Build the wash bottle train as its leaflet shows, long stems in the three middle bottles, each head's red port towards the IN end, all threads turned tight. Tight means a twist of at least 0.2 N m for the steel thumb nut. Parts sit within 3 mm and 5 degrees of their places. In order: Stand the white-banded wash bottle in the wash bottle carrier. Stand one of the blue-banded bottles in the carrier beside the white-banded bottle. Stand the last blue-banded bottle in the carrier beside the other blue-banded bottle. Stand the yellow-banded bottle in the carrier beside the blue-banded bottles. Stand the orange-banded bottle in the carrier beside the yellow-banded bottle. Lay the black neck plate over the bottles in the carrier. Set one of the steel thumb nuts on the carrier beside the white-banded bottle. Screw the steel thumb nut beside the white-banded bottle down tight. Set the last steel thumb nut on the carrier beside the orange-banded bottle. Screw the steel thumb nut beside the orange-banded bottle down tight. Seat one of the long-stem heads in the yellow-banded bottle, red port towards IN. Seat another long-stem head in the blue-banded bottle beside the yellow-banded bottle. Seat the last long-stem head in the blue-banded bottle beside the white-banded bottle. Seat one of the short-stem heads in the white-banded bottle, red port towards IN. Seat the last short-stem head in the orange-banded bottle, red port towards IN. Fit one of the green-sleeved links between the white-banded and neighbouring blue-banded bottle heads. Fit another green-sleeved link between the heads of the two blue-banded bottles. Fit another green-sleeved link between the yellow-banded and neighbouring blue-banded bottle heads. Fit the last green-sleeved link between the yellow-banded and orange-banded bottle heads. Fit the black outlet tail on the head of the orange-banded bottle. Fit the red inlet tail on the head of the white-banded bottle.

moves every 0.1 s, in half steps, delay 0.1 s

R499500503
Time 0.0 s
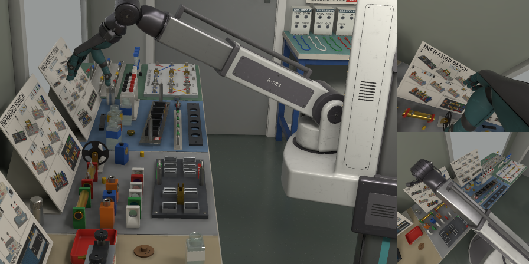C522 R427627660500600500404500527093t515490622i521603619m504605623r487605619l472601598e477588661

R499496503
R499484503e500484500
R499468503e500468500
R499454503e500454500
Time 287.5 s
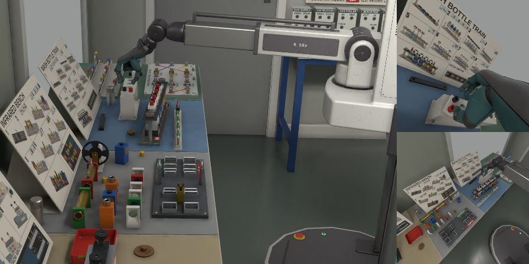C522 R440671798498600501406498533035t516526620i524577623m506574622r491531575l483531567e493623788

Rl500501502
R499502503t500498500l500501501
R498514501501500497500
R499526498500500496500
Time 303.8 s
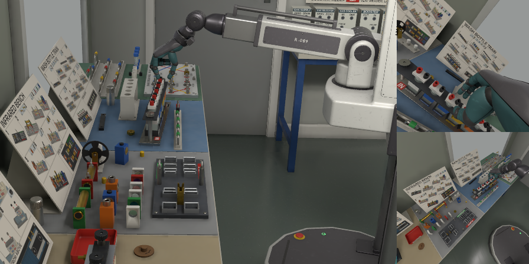C522 R474661780500600501400500502025t515528622i524568623m506567623r492531578l482532570e527614780

R531528404500498500500i500499500m500501500l500500501
R532530406500496500500m500501500
R532530406
R531532408
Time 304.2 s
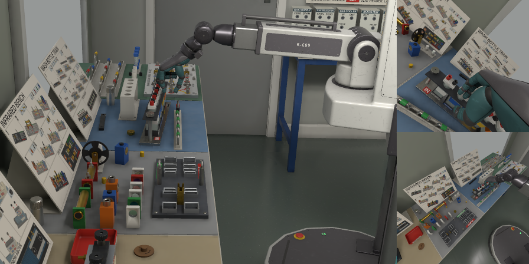C522 R481667760500600501400500500024t515528622i523568623m506567623r492531578l482532570e534619763

R528542415497496499500
R523556425
R517568446
R512572466
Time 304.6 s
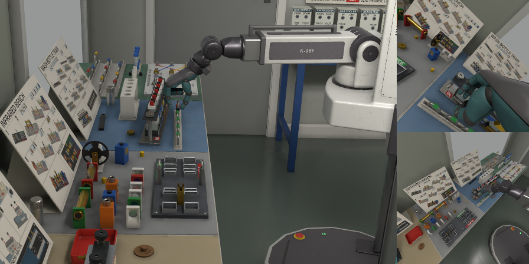C522 R487676741500600500400500498024t515528622i523568623m506568623r492531578l482532570e540626749

R506560484
R503544493
R500524500
hold
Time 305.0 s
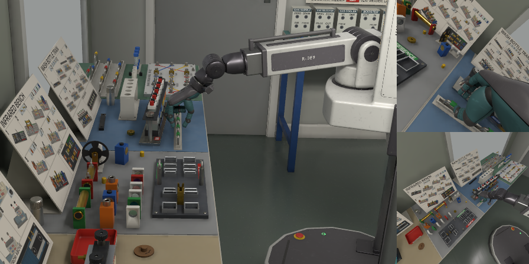C522 R489689736500600500400500498024t515528622i523568623m506568623r492531578l482532570e541637745

hold
hold
R498514504
R496528505502500499500
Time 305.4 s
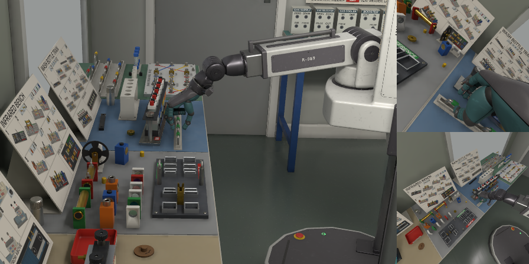C522 R489690736500600500400500498024t515528622i523568623m506568623r492531578l482532570e541637745

R496532505
R497526502
R499516503
hold
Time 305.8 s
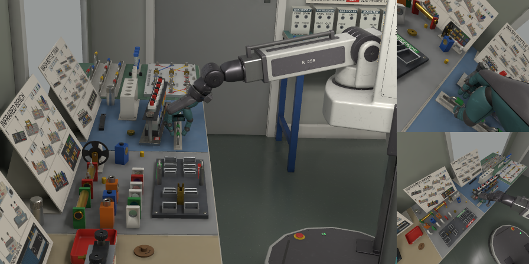C522 R488697736500600501400500498024t515528622i523568623m506568623r492531578l482532570e540642745

hold
Rt500502500m500499500
Rt500505500i500496500m500495500
hold
Rt500505500i500496500m500495500
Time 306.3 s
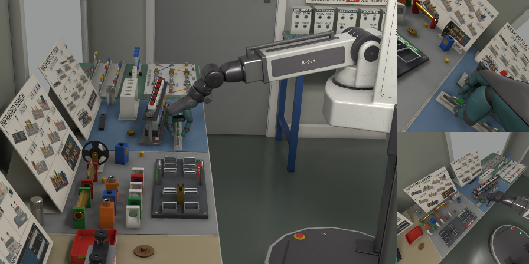C522 R488697736500600501400500498019t515531622i523566623m506565623r492531578l482532570e540643745

Rt500504500i500496500m500495500
Rt500504500i500496499m500495500
Rt500504500i500496499m500495500
Rt500499500m500501500
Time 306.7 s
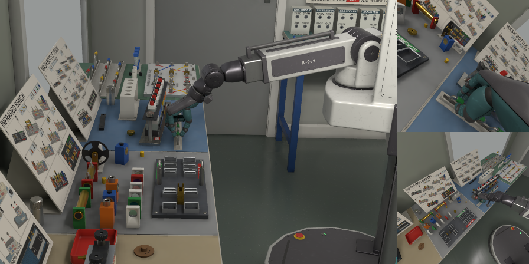C522 R488697736500600501400500498010t515535622i523561622m506560623r492531578l482532570e540643745

Ri500499500m500501499
Rt500505498i500503501m500497499
Rt500507498i500502500r500499496l501500497
Rm500496499l501499497
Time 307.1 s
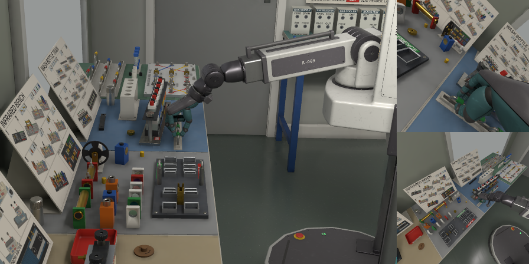C522 R488697736500600501400500498010t515535622i523561623m507560623r492531578l482532570e540643745

Rt500505499r500499496l501499496
Rt500504499m499495498r500499496l501500497
Rr500499496
R498498501l501500498
R498486501
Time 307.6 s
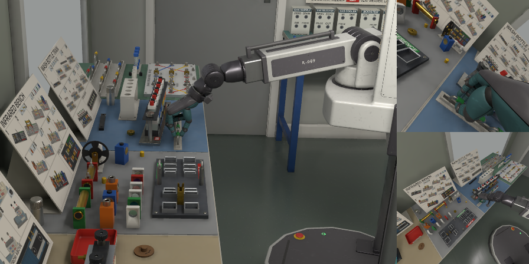C522 R488697736500600501400500498010t515536622i523562622m506559623r492530572l483531565e540643745

R499468503
R499440503500502500500r500500498
R498418504499504498500
R490408511499506498500
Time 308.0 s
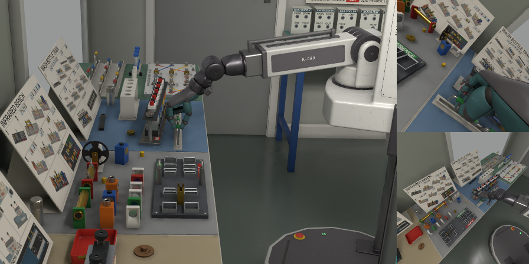C522 R488688736500600501400500499010t516536622i523562622m506559623r492529571l483531564e541637745

R480410520499506498500
R463426538498504497500
R448444555498504497500
R436458567501506497500
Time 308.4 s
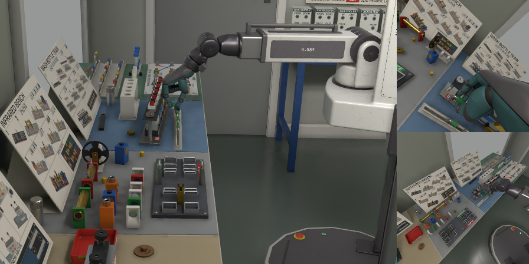C522 R483670742502600499400502503010t516536622i523562622m506559623r492529571l483531563e536622747

R433466570501506497500
R435470566499504498500
R445474562499504498500
R460482545
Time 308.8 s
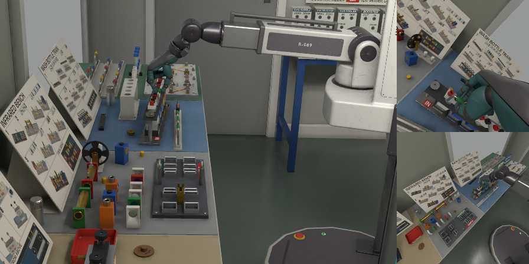C522 R470663756504600499400504506010t516536622i523562622m506559623r492529571l483531563e522615758

R475492528500502500500
R490500514
R496500505t498504499
hold
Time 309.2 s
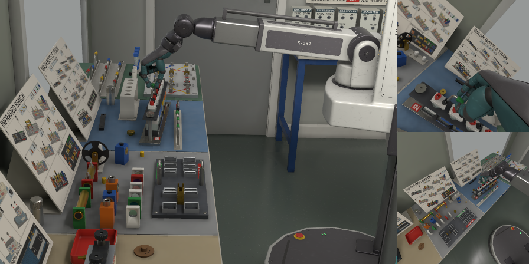C522 R465661761504600499400504507010t516536622i523562622m506559623r492529571l483531563e516613763

hold
R501500502501498502500
R501500502499496503500
R501502502498494504500
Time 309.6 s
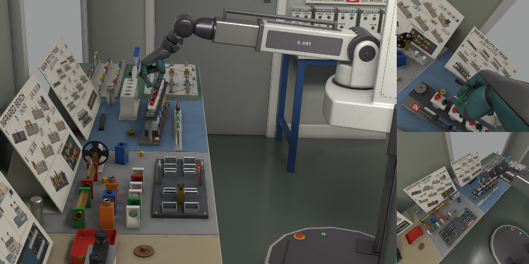C522 R465661760503600499400504507010t515536622i523562622m506559623r492529571l483531563e516613763

R500502504498492504500
R500500504499492506500
R502500503499492506500
R501500502498492504500
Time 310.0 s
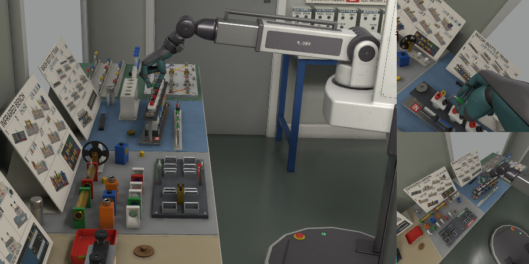C522 R466662760500600498400500501010t515536622i523562622m506559623r492529571l483531563e518614764

R499500503498492504500
R499500503498494504500
R502500503498494504500
R501502502500492504500
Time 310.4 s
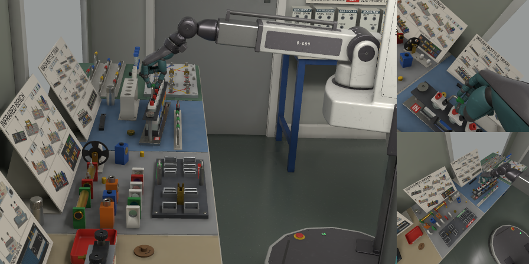C522 R466662761498600497400497496010t515536622i523562622m506559623r492529571l483531563e519615766

R501502502500494504500
R501508502498496501500
R502512503
R499510503
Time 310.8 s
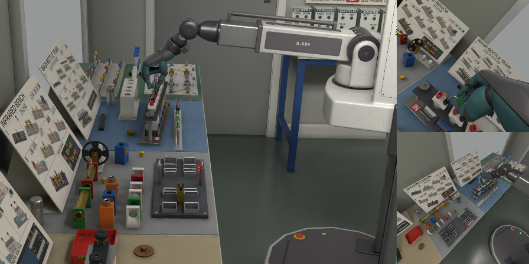C522 R466663761496600497400495492010t515536622i523562622m506559623r492529571l483531563e520616767

hold
hold
hold
R499506503
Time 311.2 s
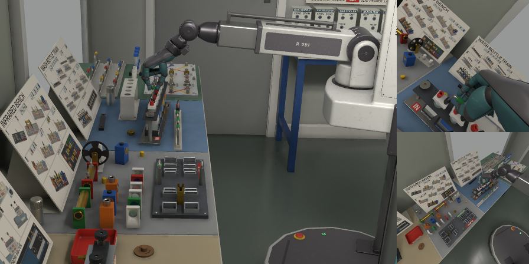C522 R466664761496600496400496492010t515536622i523562622m506559623r492529571l483531563e520617767

R499512503
R499514503499502498500
R499512503
R498508501
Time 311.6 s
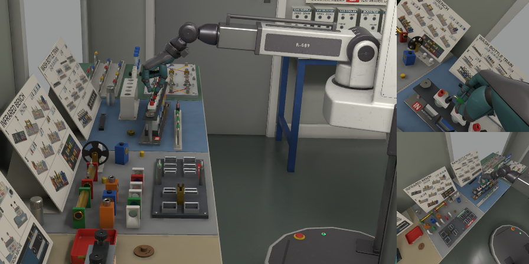C522 R466666761496600496400496493010t515536622i523562622m506559623r492529571l483531563e520619767

hold
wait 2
R499500503t500502499m500498499r500500499
R499498503t501500500m500499500r500500501
Rt500499500i500501500m500501500r499500500
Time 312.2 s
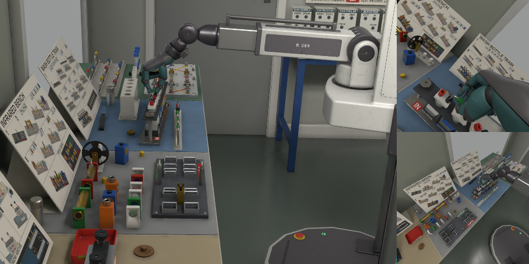C522 R466667761496600496400496493010t515536622i523562622m506559623r492529571l483531563e520619767

Rm500501500r500500499
Rt499499500i500502500m500502500r500500499
Rt500499500i500502500
Rt500495500i500505501m500505500r499500500
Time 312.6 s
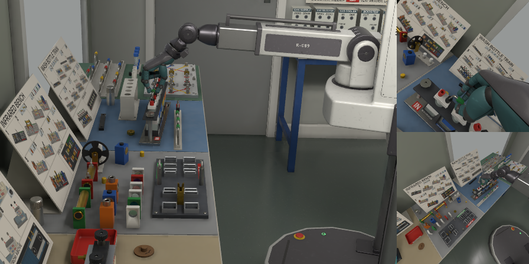C522 R466667761497600496400496493013t515534623i524564622m506561623r492529571l483531564e520619767

Rt500493500i500506501m500506500r500501503l500500502
Rt500495500l500500504
Rr500501503l500500504
Rr499501503l500500504
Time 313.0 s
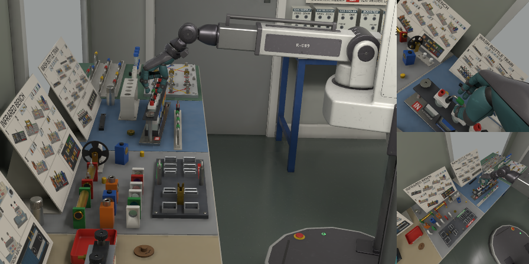C522 R466666761496600496400496493024t515528623i524569623m506566623r492530574l483531566e520619767

Ri500499500r499501503l500501502
R499492503i500498500l500501502
R499476503i500497500l500501502
R504454500i500499500m500501500l500501502
R512436497
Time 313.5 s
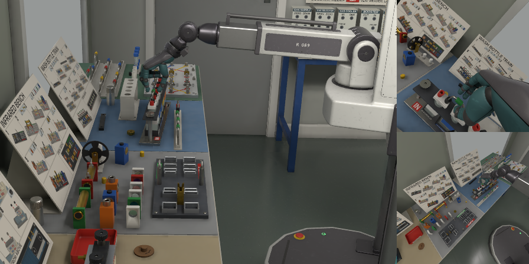C522 R466664761497600496400496493024t515528623i524568623m506567623r491531578l482531569e520618767

R531450492501500497500
R553488487501502497500
R568530480503504498500
R572558479503504498500
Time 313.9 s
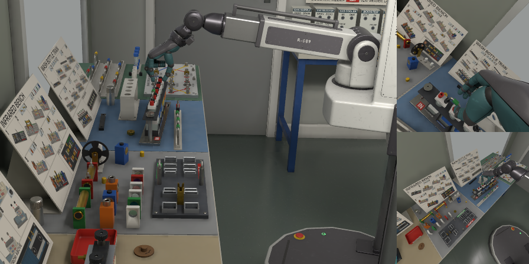C522 R472656759497600497400497493025t515528623i524568623m506568623r491532578l482532570e526610765

R565574482503504498500
R552588485502502496500
R535596492502502496500
R517600496502504496500
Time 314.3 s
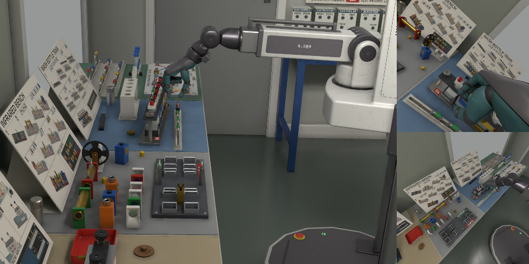C522 R486671754498600499400498496025t515528623i524568623m506568623r491532578l482532570e539622760

R506586498
R501562502502502499500
R499536503
R499514503
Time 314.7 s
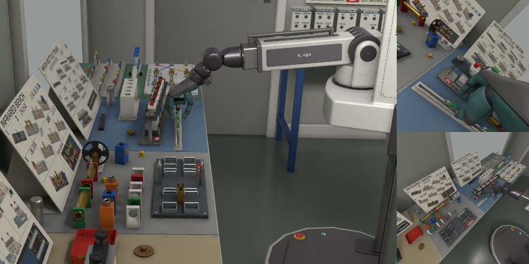C522 R488688753500600501400500498025t515528623i524568623m506568623r491532578l482532570e541636759

R499504503
R499500503
hold
R498506501
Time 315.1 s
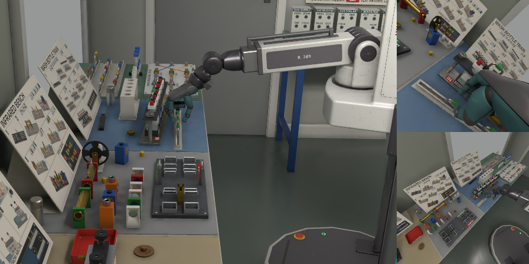C522 R488690754500600501400500498025t515528623i524568623m506568623r491532578l482532570e541638759

R497520502
R497528502498498501500
R498528504
R499522503
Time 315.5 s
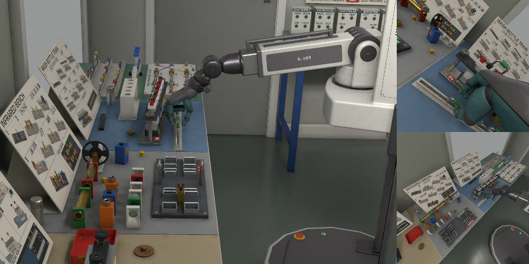C522 R488695754500600500400500497025t515528623i524568623m506568623r491532578l482532570e541640759

hold
hold
Rt500503500i500497500m500497500
Rt500507500i500494500m500494500
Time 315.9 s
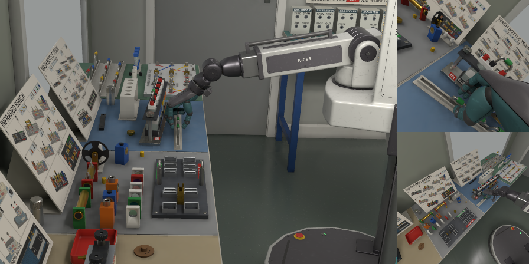C522 R488697754500600500400500497025t515528623i524568623m506568623r491532578l482532570e541643759

Ri500493499
Rt500506499i500494499m500494499
Rt500505499i500496499m500494499
Rt500505500m500495500
